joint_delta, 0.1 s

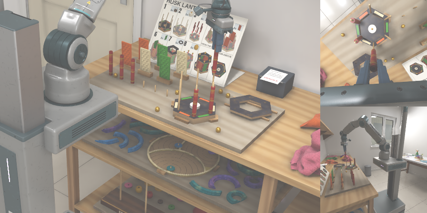R joints -5 43 -57 90 38 68 -29, 529 -283 275, 0 0 -100, 50 87 0, 15. Torso joints 586. Base. Camera -1044 -1118 1027, 72 49 -50, 58 -81 5

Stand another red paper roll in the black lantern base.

R502504504505503493498495 B500500500
